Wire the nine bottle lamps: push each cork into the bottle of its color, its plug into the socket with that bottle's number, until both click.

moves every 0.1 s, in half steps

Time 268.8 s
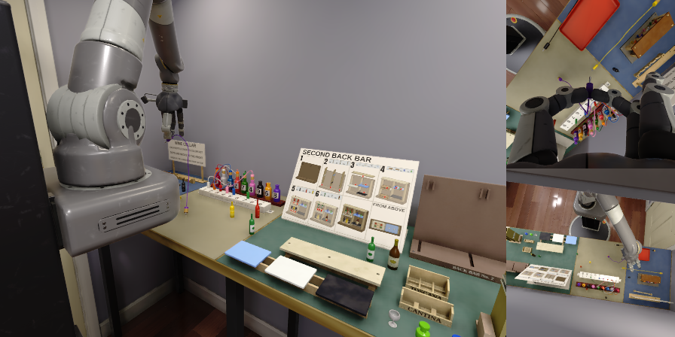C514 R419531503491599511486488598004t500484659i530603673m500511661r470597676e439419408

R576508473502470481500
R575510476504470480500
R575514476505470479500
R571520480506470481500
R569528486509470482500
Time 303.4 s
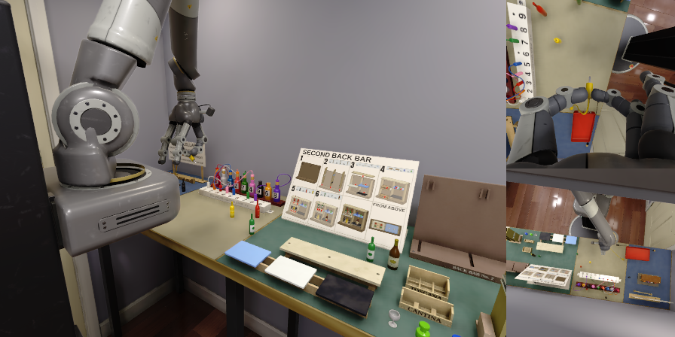C514 R448539459503599489453492412004t500483659i530594677m500511661r470595677e463416388

R520476477504506509500t500509494i500498500m500486491r500498501
R521478474504506509500t500507495i500499500m500489493
R521480476507508510500r500500499
R528486484509510513500i500502500r500501499
R534492492510512515500
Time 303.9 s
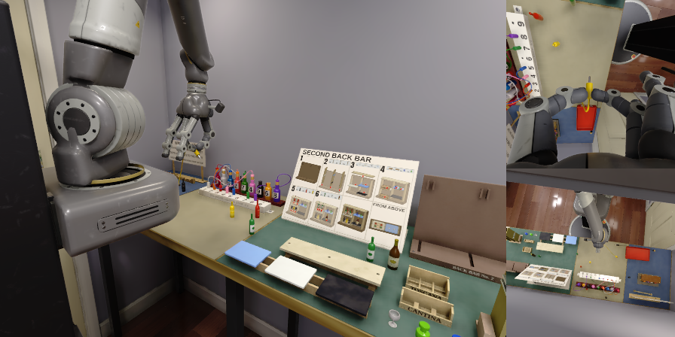C514 R454534454493600497447493416004t500483659i530594677m500511661r470593677e455411374

R538500501513512516500
R538518521515512517500e577522488
R536534540513512518500
R539546554515512517500m500488493
R541554564517514516500t500509494i500500499m500486491
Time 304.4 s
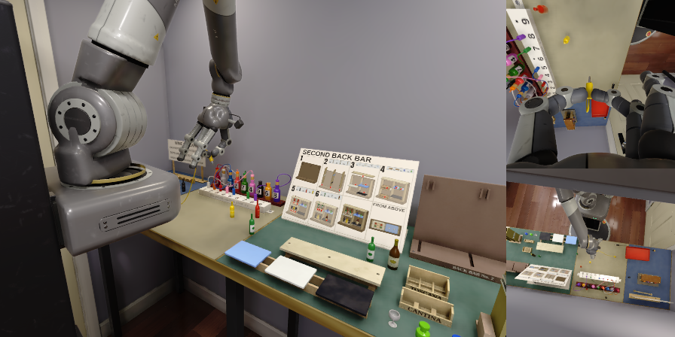C514 R464542464477597512438495422004t500483659i530594677m500511661r470594676e475418373

R541560569520514517500t500510494m500484490
R545562571522516518500t500512493m500482489
R548562572522516518500t500513492m500480487
R545562571522516516500t500514491m500478485
R546562573523516515500
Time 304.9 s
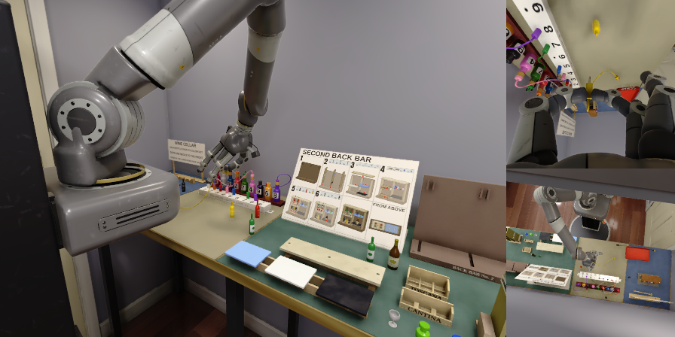C514 R476559484464587534428497431004t500483659i530594676m500511661r470594676e502439380

R546562573525516514500
R545562571525516514500
R540560567522514513500
R534558559521512510500
R522556549516510505500e538596505
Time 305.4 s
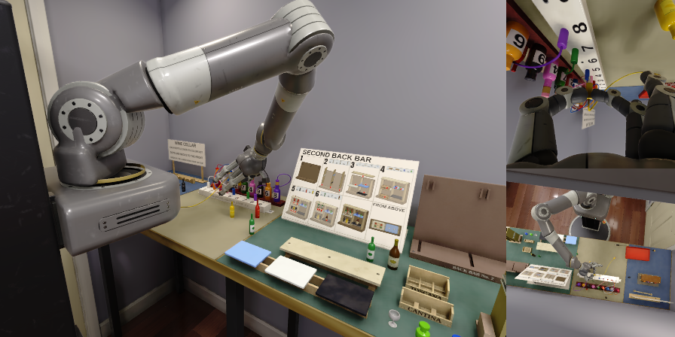C514 R486576502459574554420500440004t500483659i530594676m500511661r470594676e521468383

R510550538511506504500e528582506
R499538525e517560507
R496526513e508534507
R496512504t500514492i500500501m500479487e502512504
Rt500510494i500498501m500484490r500499501
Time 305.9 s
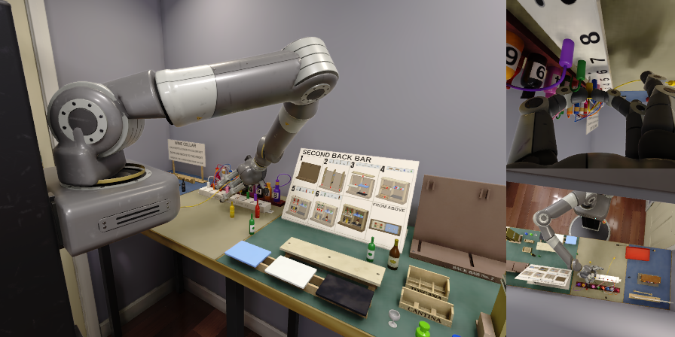C514 R486584507459571557419501441004t500483659i530595676m500511661r470594676e525483385

Rt500508496m500488494
Ri500499500m500488493
hold
R500500500r500501499
R503504501500500504500
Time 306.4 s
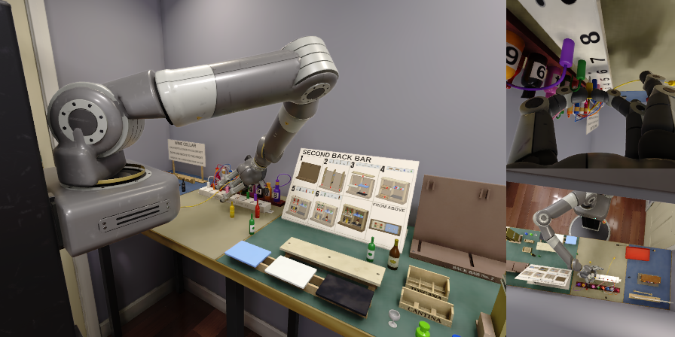C514 R486584507459571557419501441004t500483659i530593676m500511661r470593677e525482385

R504506500502500508500e511534486
R504506500e510530484
R502506499e506522490
R500508500e503512496
R500512500e501508502
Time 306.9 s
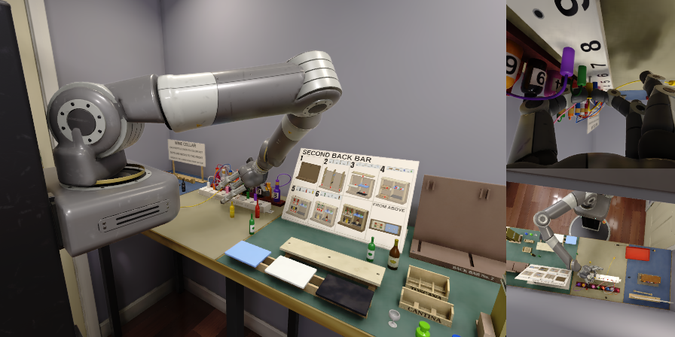C514 R487586507457569558419499441004t500483659i530593676m500511661r470594676e527489382

R500512500e501506502
R500510500t500509495i500501500m500487493e501506502
R499510498t500510494m500485491e501508502
Rt500511493m500483489e501508502
Rt500513492m500481488
